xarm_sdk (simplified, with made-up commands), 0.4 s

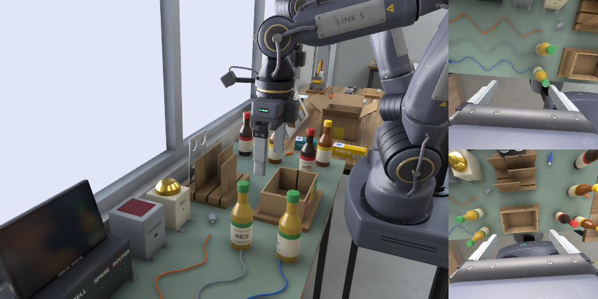R 375 41 333, 0 0 -100, 0 -100 0, 110. L 310 385 285, 0 0 -100, 0 -100 0, 110. Base. Camera 134 1017 555, 37 -85 -37, -92 -40 2
right.set_servo_cartesian([375.4, 40.9, 333.3, 179.9, 0.1, 0.0])
right.set_gripper_position(850)
left.set_servo_cartesian([310.3, 385.1, 284.8, 179.9, 0.1, 0.0])
left.set_gripper_position(850)
base.move(0.0, 0.0, 0.0)

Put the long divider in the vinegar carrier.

right.set_servo_cartesian([367.8, 7.9, 316.3, 179.8, 0.2, 9.2])
right.set_gripper_position(541)
left.set_servo_cartesian([338.5, 352.9, 274.6, 179.8, 0.2, -4.7])
left.set_gripper_position(541)
